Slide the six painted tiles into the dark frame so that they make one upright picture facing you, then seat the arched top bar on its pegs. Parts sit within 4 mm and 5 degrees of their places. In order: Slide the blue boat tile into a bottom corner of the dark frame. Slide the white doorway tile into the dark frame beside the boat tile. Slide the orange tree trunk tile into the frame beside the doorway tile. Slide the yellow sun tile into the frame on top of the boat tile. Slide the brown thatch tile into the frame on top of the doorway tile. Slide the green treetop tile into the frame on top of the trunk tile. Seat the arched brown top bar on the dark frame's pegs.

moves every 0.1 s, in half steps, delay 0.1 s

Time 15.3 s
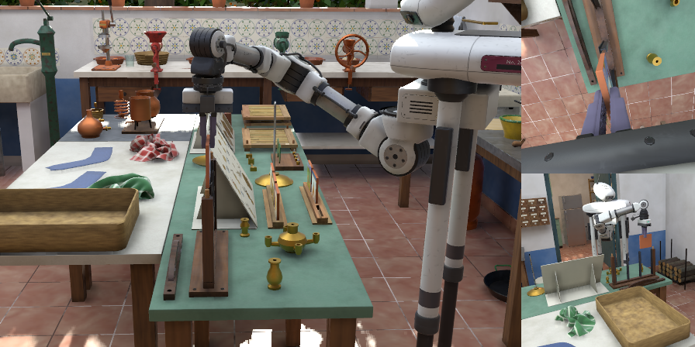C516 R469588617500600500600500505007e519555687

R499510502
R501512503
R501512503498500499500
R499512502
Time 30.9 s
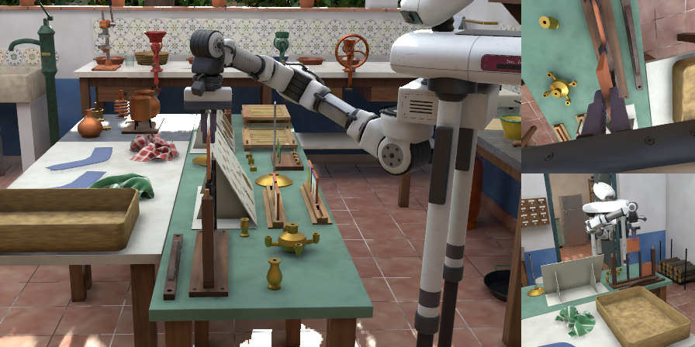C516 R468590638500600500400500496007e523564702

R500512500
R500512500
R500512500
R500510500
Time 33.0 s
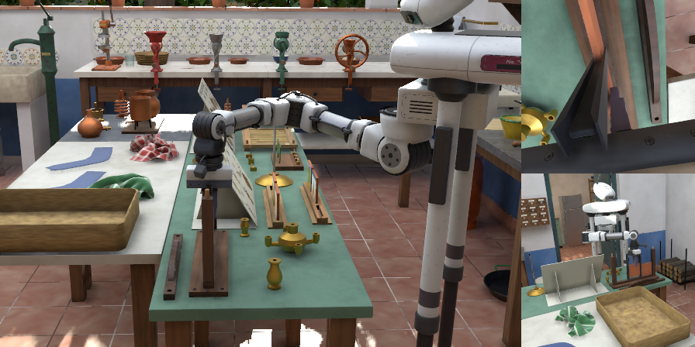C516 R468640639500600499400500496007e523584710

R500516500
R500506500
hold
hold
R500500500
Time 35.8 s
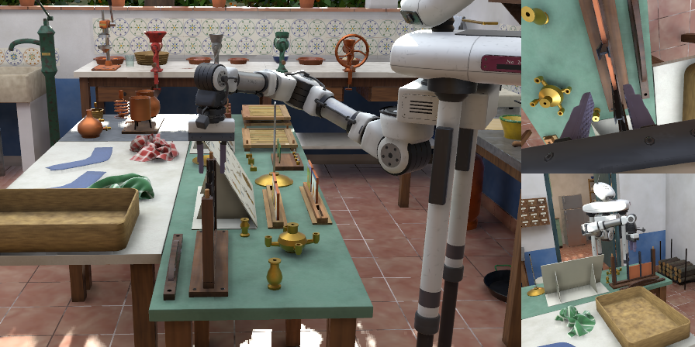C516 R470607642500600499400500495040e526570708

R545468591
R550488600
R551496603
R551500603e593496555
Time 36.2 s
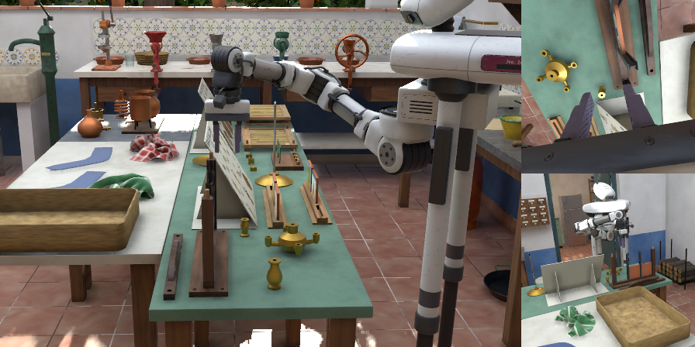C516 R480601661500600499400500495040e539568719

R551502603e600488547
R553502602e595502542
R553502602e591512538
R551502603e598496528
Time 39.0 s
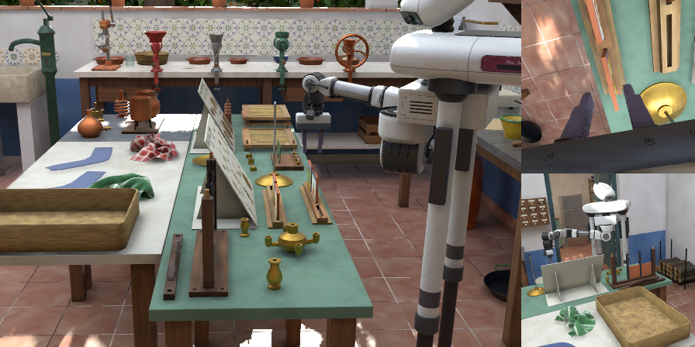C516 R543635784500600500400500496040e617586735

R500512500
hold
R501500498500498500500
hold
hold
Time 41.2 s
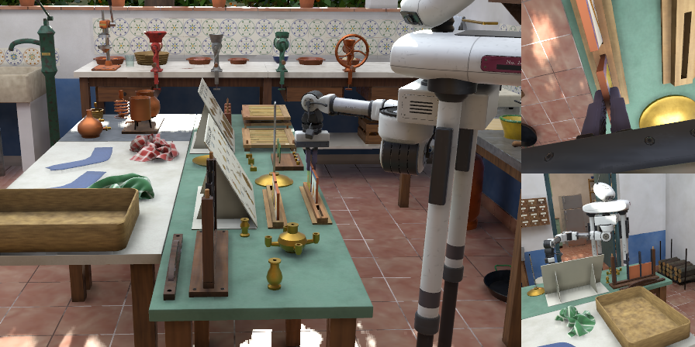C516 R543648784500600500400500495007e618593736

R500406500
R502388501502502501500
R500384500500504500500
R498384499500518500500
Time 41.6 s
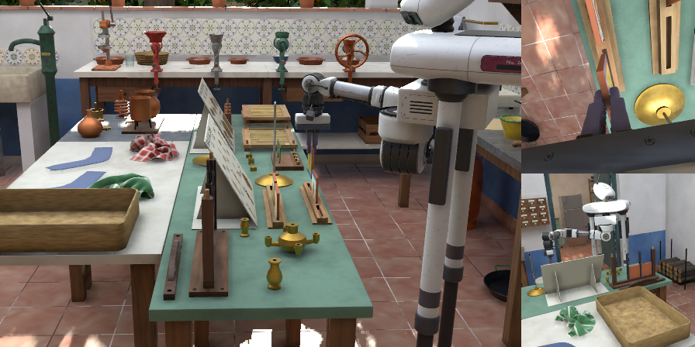C516 R543631784500600500400500495007e617584735

R496384495500534500500
R493386487500546500500
R488386480500550500500
R478392468500554500500
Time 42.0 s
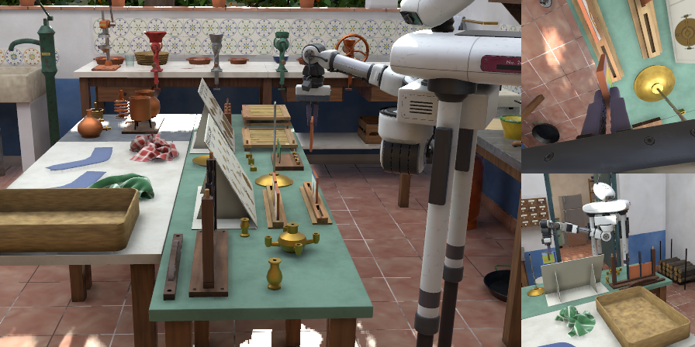C516 R542607783500600500401500515007e613572733

R469400455502558501500
R460414439502562501500e475458487
R453430426500564500500e472480497
R443450414499566502500e470488501
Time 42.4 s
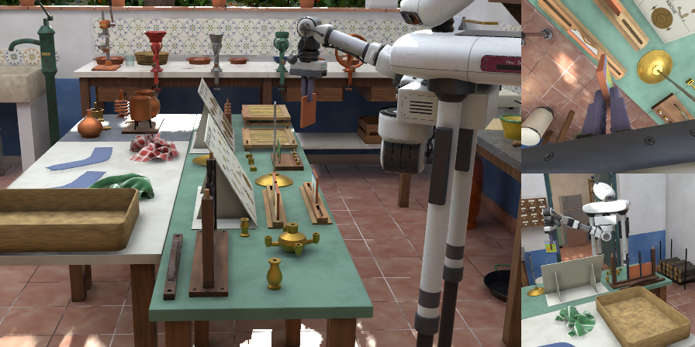C516 R536586774500600501415499553007e608560730

R438466410500570500500e470484498
R438480405500572500500e470486498
R437490404499572502500e467486499
R437498404499574502500e466484496
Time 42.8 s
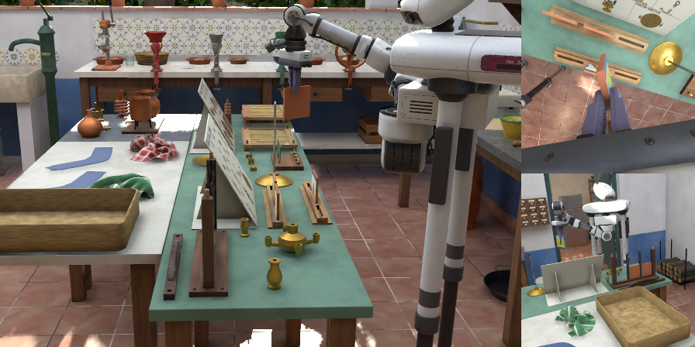C516 R524578756500600501450499587007e601557730

R436498402499576502500e462478492
R436498402500576500500e453486496
R436498402499576502500e450482492
R435500404499574502500e449472485
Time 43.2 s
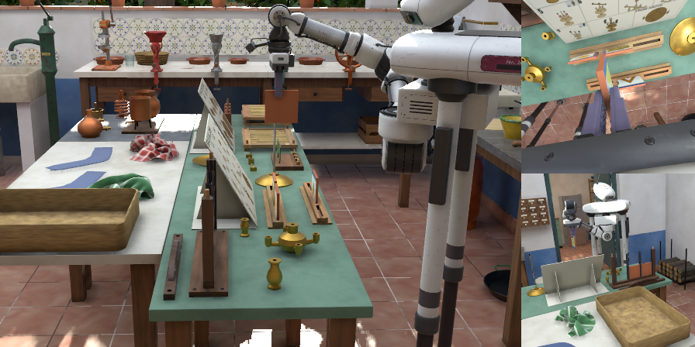C516 R511578736500600501500499600007e593554729

R438500403500574500500e442478486
R438498403500572500500e430494491
R435500404499572502500e426500491
R435500404499570502500e421502487
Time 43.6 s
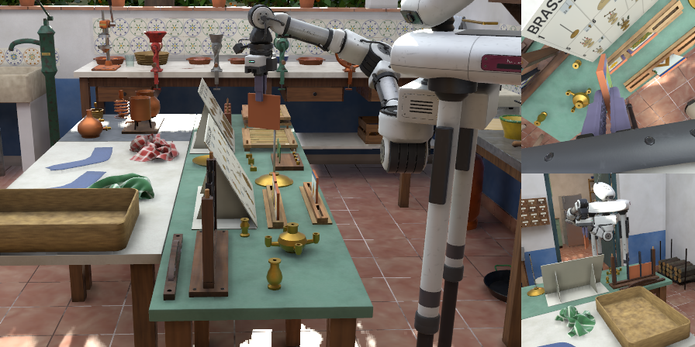C516 R498578716501600501550499587007e581550727

R436498402499568502500e416504484
R436500402500564500500e415502477
R438500403500562500500e414500470
R438504403499558502500e417500464
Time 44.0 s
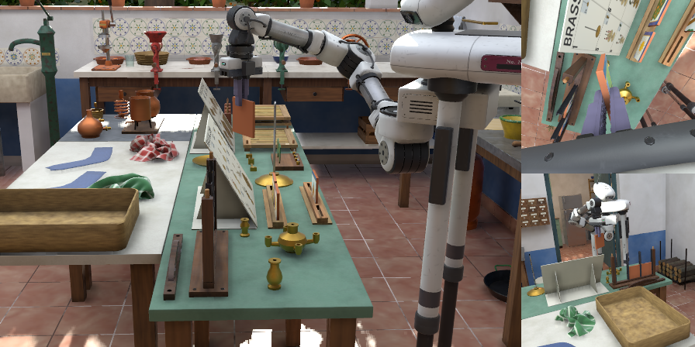C516 R485578697501600500584499554007e564550723

R437510404499554502500e415508463
R440524411499548502500e419516465
R449538420500542500500e434514466
R467548447500530500500
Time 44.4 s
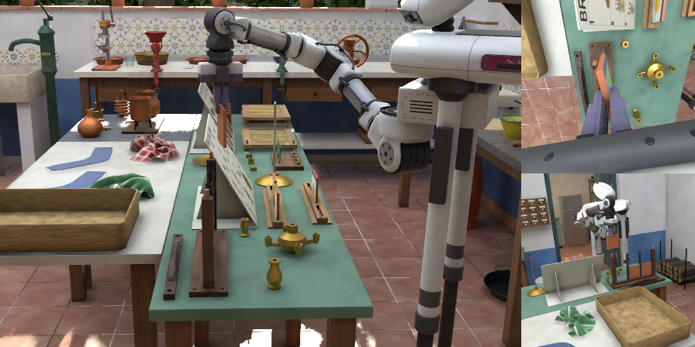C516 R472581677501600500598499519007e547552715

R483548471499516502500
R496532491
R498514499
hold
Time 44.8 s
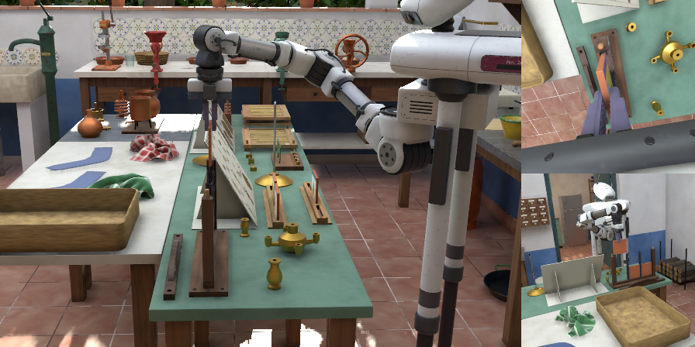C516 R467590670500600500600500504007e542554713

hold
hold
R500502500
R499506497
R499510497
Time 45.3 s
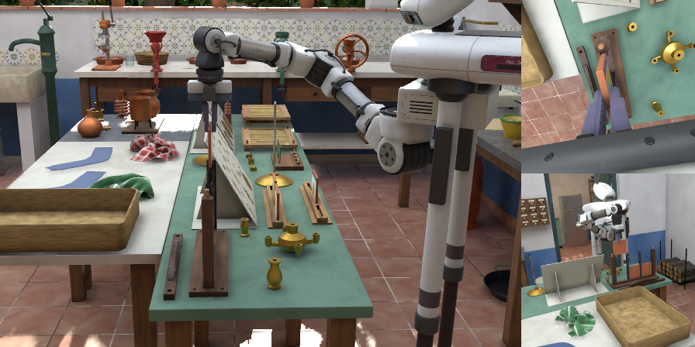C516 R467591670500600500600500504007e542554714

R500510500
R500510500
R500510500
R500512500
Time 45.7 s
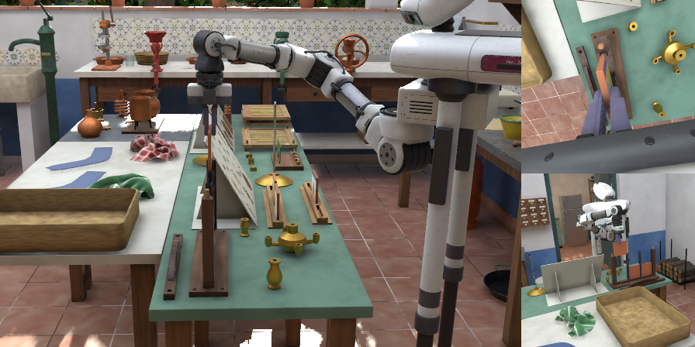C516 R467593669500600500600500504007e541555714

R502512501
hold
R500502500
hold
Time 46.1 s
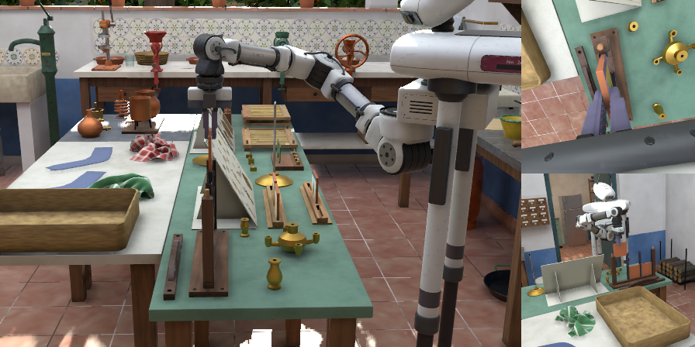C516 R467595670500600500600500504007e542556715

hold
R500530500
R500564500
R500588500
R500592500
R500594500
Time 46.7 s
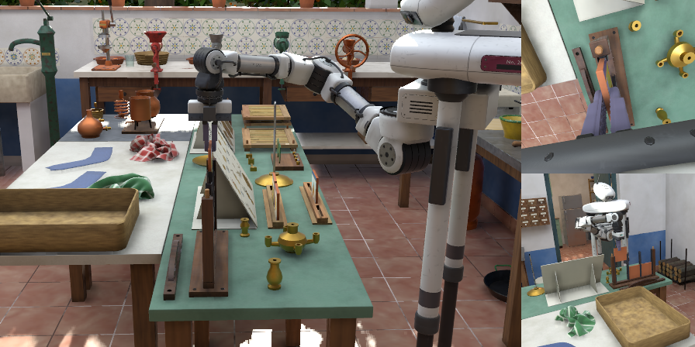C516 R467608670500600500600500504007e541562718

R500596500e493548519
R500596500
R501596498
R501586498
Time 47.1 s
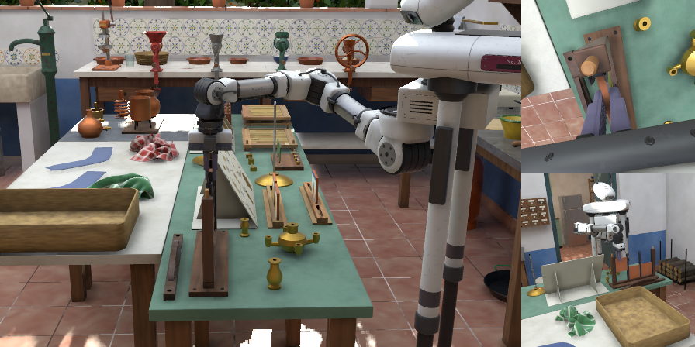C516 R467626670500600500600500504007e540570721

R500572500
R501552498
R501534498
R500516500
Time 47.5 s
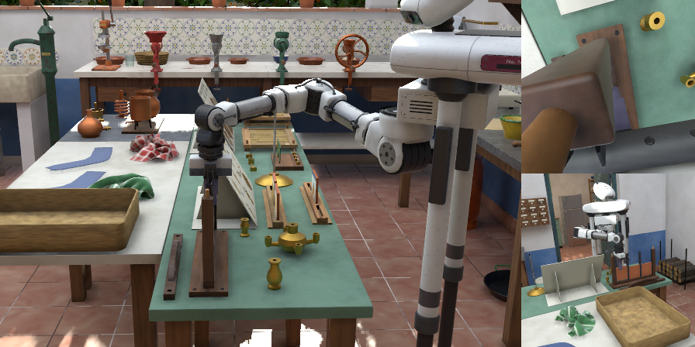C516 R467641670500600500600500504007e539576722

hold
hold
R500500500500500500500
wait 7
R500500500500500500514
R500500500500500500511
hold
hold
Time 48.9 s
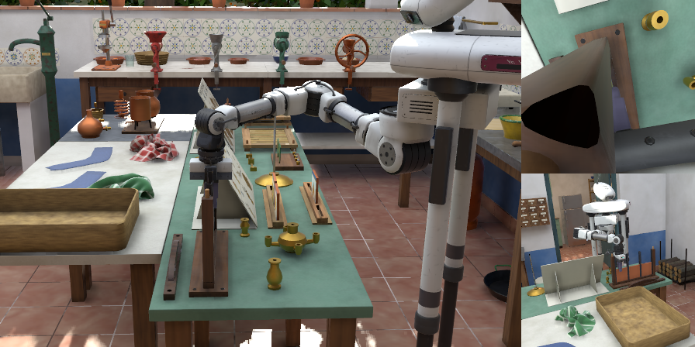C516 R467643670500600500600500504007e539577722

hold
hold
R500494500500500500522
R500470500
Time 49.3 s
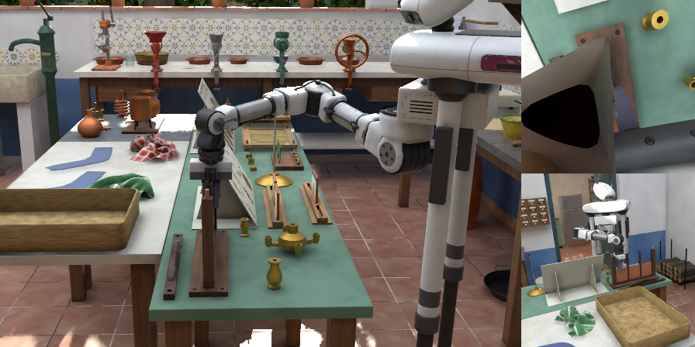C516 R467643670500600500600500504018e539577722

R500442500
R500414500501500498500
R500398500
R500390500
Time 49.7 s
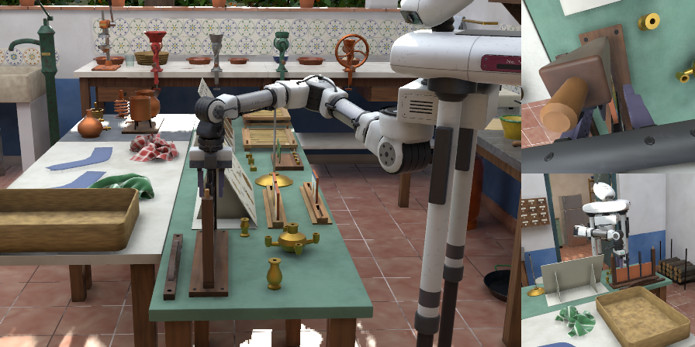C516 R467632670500600500600500504040e540572721

R504392505
R519400521
R535414541
R554440561e565484531
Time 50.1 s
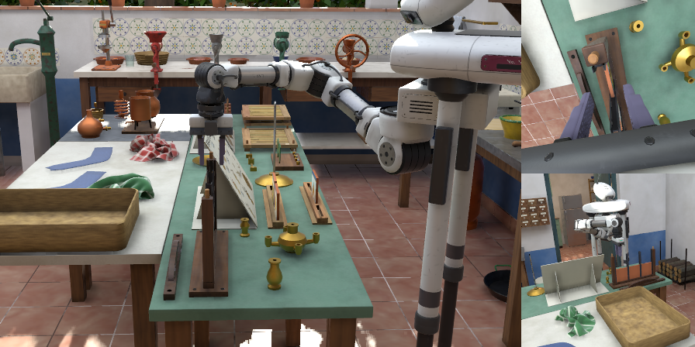C516 R468610671501600500600499505040e543562719

R565466574
R570488583
R571498584
R574504583
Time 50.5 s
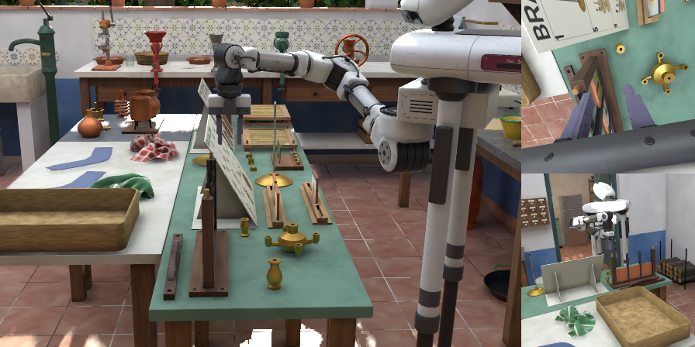C516 R481602685500600500600500505040e558560726

R574506583
R572514582e591528529
R571524581500502500500e588536525
R566540577
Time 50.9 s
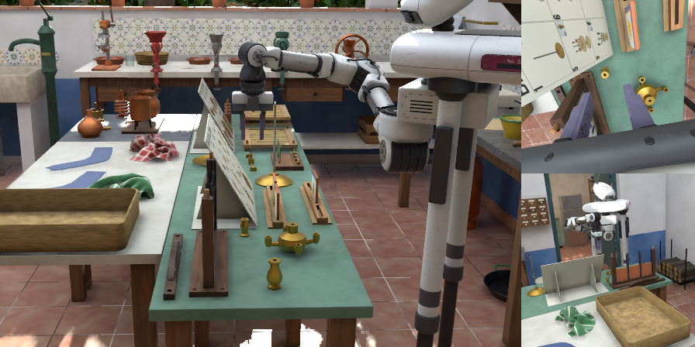C516 R496603702500600500600500505040e577563733

R561554570
R549574557
R538588544
R526596529
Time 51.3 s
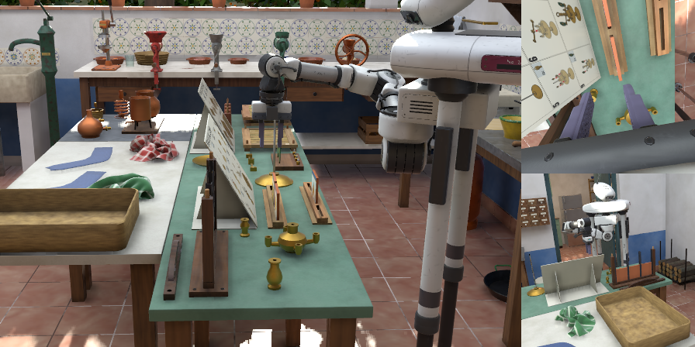C516 R508614716500600500600500504040e594572737

R514594516
R506580505e507544508
R502560501
R498532499
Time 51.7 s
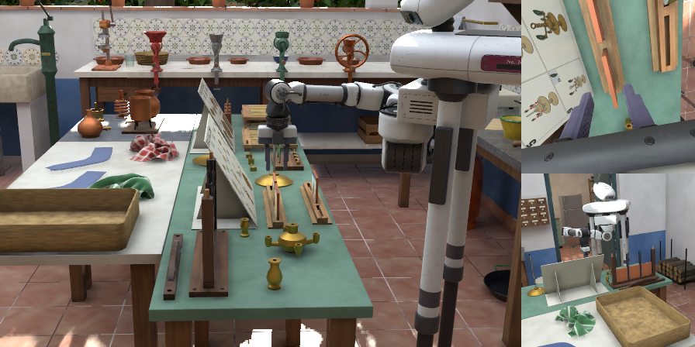C516 R512632720500600499600500504040e599582739

hold
hold
R500500500
R500504500
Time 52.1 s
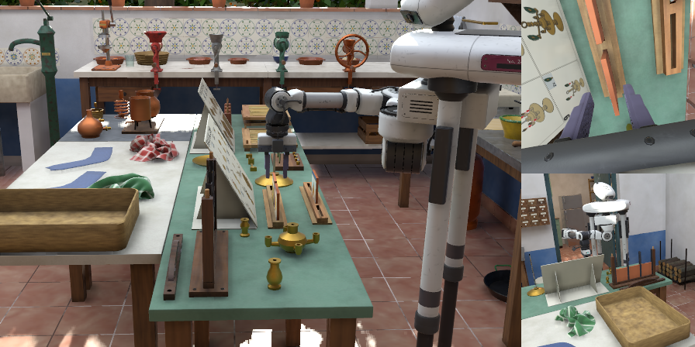C516 R512636720500600500600500504040e599584739

R502516501
R504530502
R504542500
R503546499498500499500
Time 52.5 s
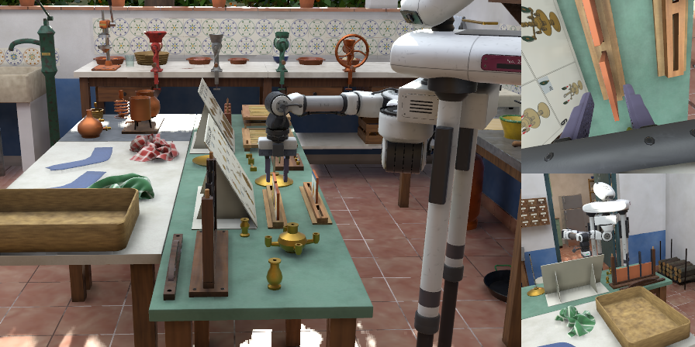C516 R512641720500600500600500504040e599586739

R500538500
R500526500500500500460
R500516500
hold
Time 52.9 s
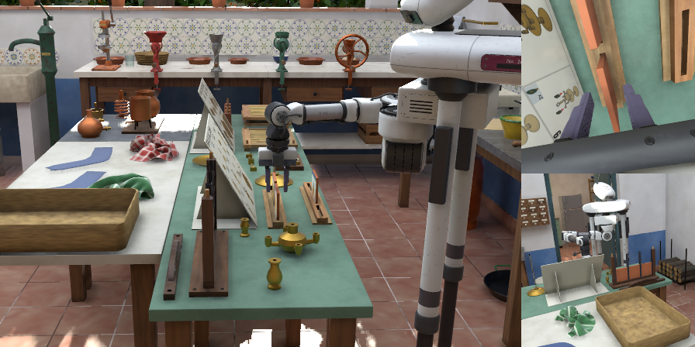C516 R512648720501600499600500504038e600589740

R500504500
hold
hold
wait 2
R500486500
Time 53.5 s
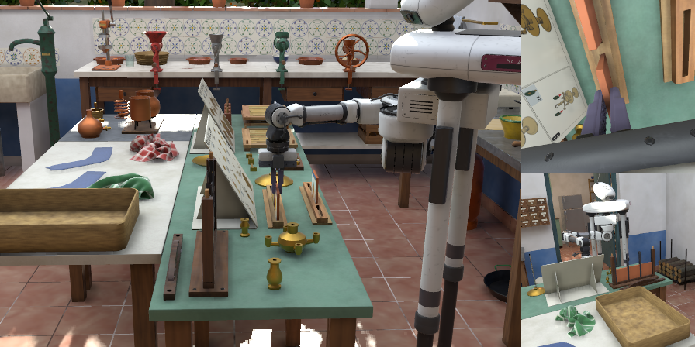C516 R513648720500600499600500504007e600590740

R500466500
R500436500
R500410500
R500394500
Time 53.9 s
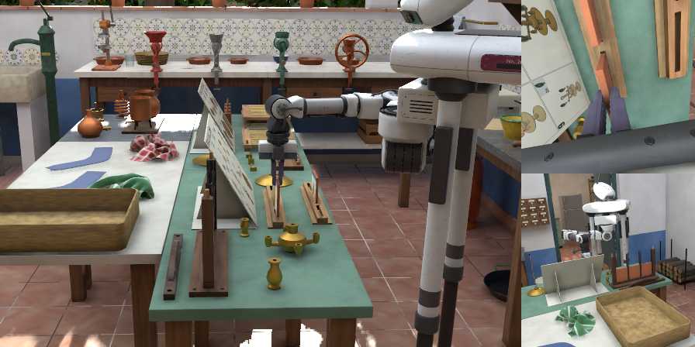C516 R513640720500600499600500504007e600587739

R500388500500496500500e496452491
R499386497500480500500e488460492
R496388494500462500500e485456490
R493390483501448498500e482432482
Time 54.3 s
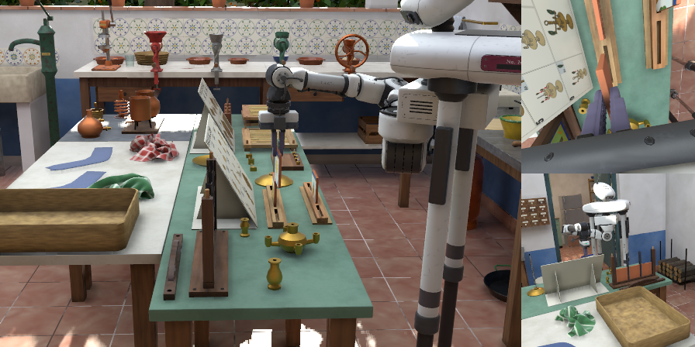C516 R512617720500600499599500513007e599577738

R490392472501442498500e474432480
R483398458500436500500e461450484
R477408443500430500500
R470424428500424500500
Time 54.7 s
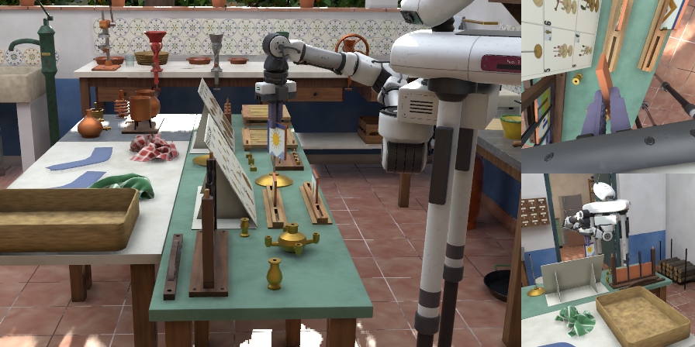C516 R509593711501600500581500558007e591563734

R465438415500422500500
R464456405500420500500
R462472399500416500500
R459486396500414500500
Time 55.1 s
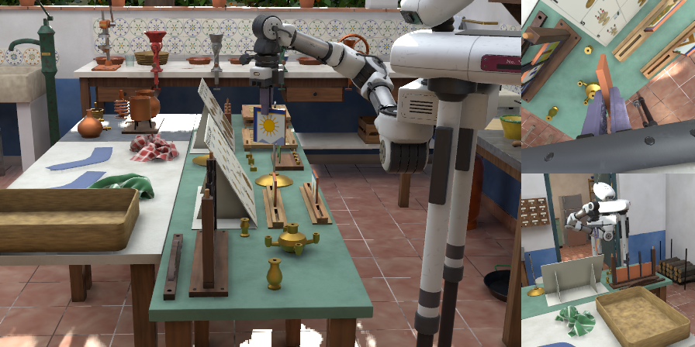C516 R503583695501600500543499590007e578561732

R457494395498414499500e414488471
R457498395498414499500e416486466
R458498393500414500500
R458500393499414502500
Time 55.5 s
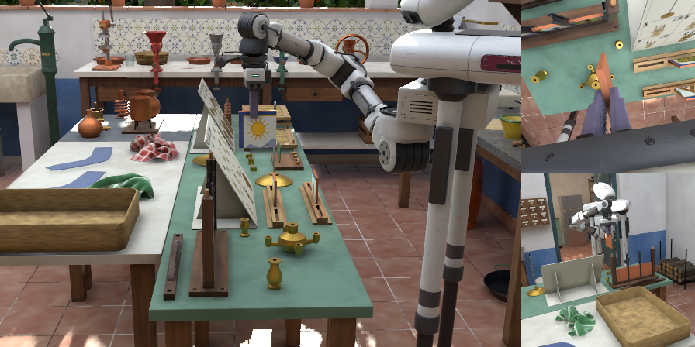C516 R494582674501600500483500599007e560559726

R458502393499414502500
R457500395498416499500
R458500393500420500500
R460500394500422500500
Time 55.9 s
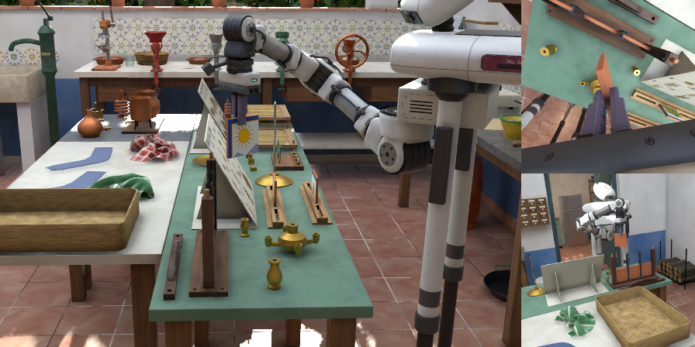C516 R485582652501600500430501571007e540560716

R460500394500426500500e426496421
R460502394498430499500e440486420
R459504396499436502500e444490417
R460510398499442502500e444504417
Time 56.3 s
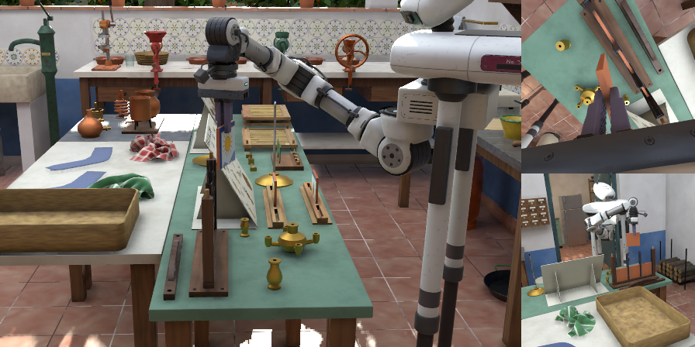C516 R477583631501600500404501527007e524560700

R463520407500450500500
R473532430500466500500
R483536458499482502500
R491524482
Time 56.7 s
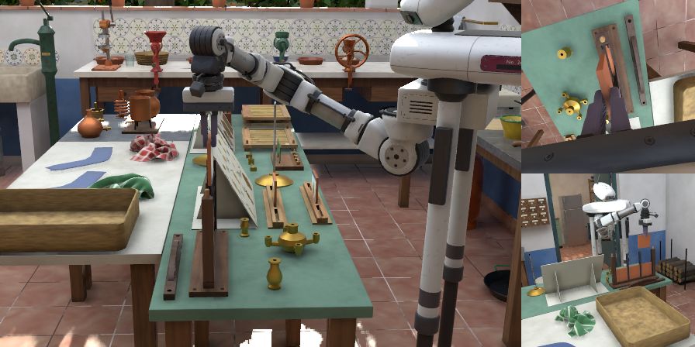C516 R470587614501600500400501497007e514562685

hold
R500500500
hold
hold
hold
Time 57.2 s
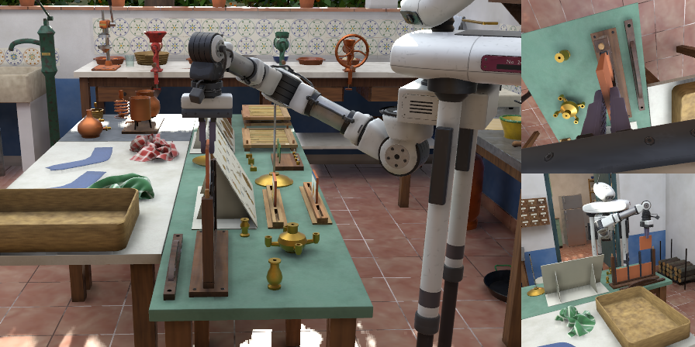C516 R469590612500600500400500495007e513563684

R499502502
R499506502
R499510502
R500510500
R500510500
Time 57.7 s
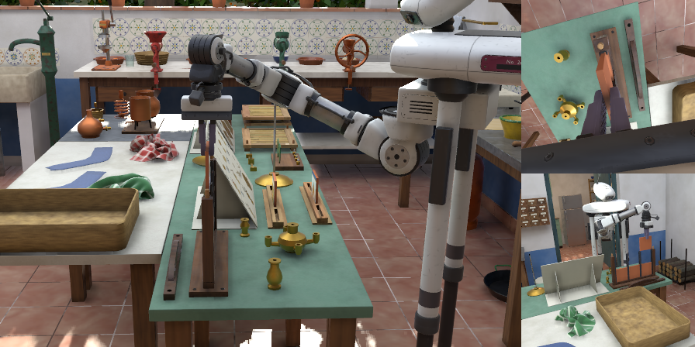C516 R469591613500600500400500496007e513564684

R502510501
R502512501
R500512500
R500508500
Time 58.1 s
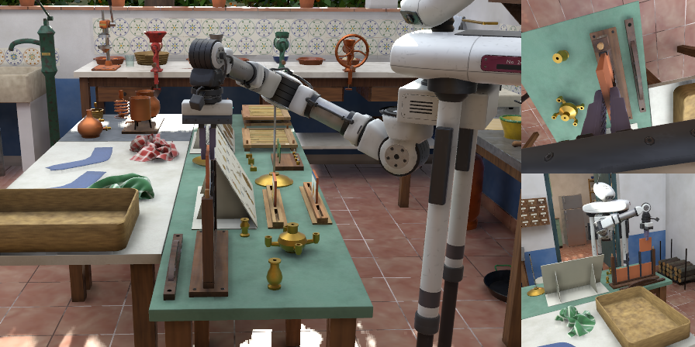C516 R469594613500600500400500496007e513565685

hold
R500500500
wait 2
R500526500
R500552500
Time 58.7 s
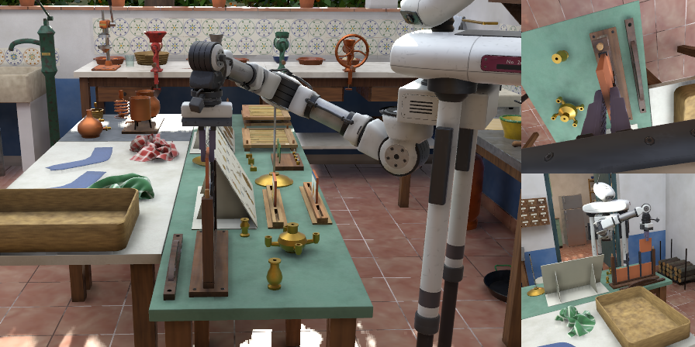C516 R469595613500600500400500496007e512566685

R500574500
R502578501
R502572501
R500558500
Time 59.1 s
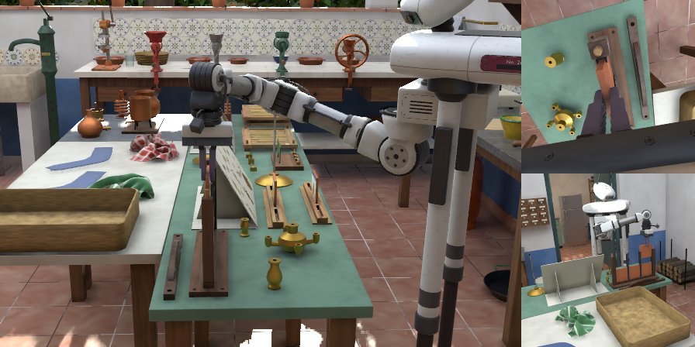C516 R469608613500600500400500496007e511572688

R501540498
R500526500
R502512501
hold
